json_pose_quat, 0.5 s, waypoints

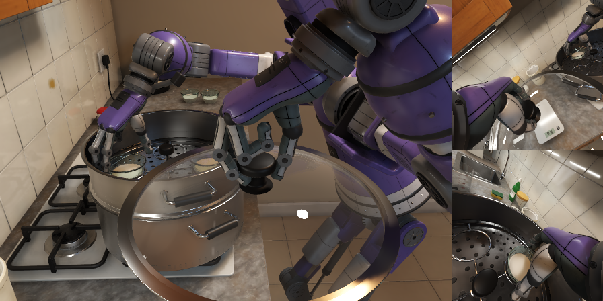R 576 75 228, 0 0 -100, 87 50 0, 96, tips 15 -9 124, 24 102 125, 6 103 125, -10 41 66. L 422 463 388, 0 0 -100, -97 26 0, 25, tips 15 -25 124, 24 -67 125, 6 -62 126, -10 -43 56. Base. Camera 554 841 621, -22 -86 -46, -97 26 -3
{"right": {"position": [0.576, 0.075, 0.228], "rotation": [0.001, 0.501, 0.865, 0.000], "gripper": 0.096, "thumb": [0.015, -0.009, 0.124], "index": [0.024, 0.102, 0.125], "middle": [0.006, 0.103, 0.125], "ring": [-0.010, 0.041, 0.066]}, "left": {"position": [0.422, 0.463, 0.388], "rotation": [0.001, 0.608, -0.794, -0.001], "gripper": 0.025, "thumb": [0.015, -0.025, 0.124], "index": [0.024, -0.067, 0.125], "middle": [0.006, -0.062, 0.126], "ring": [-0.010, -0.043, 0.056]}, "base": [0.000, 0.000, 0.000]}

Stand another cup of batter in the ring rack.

{"right": {"position": [0.559, 0.025, 0.306], "rotation": [0.001, 0.545, 0.838, 0.000], "gripper": 0.095, "thumb": [0.015, -0.013, 0.123], "index": [0.024, 0.106, 0.124], "middle": [0.006, 0.107, 0.125]}, "left": {"position": [0.421, 0.463, 0.392], "rotation": [0.000, 0.608, -0.794, -0.001], "gripper": 0.010, "thumb": [0.016, -0.038, 0.121], "index": [0.023, -0.058, 0.123], "middle": [0.006, -0.057, 0.124], "ring": [-0.010, -0.042, 0.056]}}
